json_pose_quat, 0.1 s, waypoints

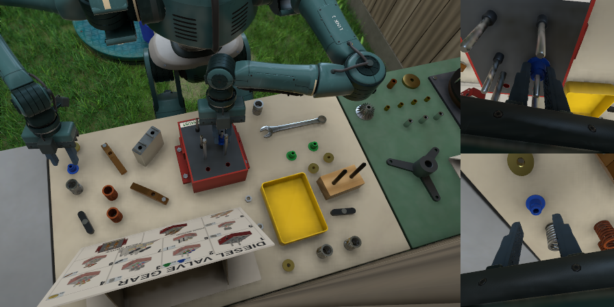R 255 -436 59, 24 -5 -97, 21 98 0, 41. L 321 -24 111, 26 -3 -96, 17 99 1, 19. Base. Camera 711 -156 881, -40 16 -90, 28 96 5
{"right": {"position": [0.255, -0.436, 0.059], "rotation": [0.125, 0.104, 0.987, -0.015], "gripper": 0.041}, "left": {"position": [0.321, -0.024, 0.111], "rotation": [0.133, 0.083, 0.988, -0.006], "gripper": 0.019}, "base": [0.000, 0.000, 0.000]}

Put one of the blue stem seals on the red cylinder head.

{"right": {"position": [0.255, -0.435, 0.059], "rotation": [0.125, 0.101, 0.987, -0.015]}, "left": {"position": [0.321, -0.024, 0.085], "rotation": [0.133, 0.088, 0.987, -0.008], "gripper": 0.008}, "base": [-0.001, 0.000, 0.000]}
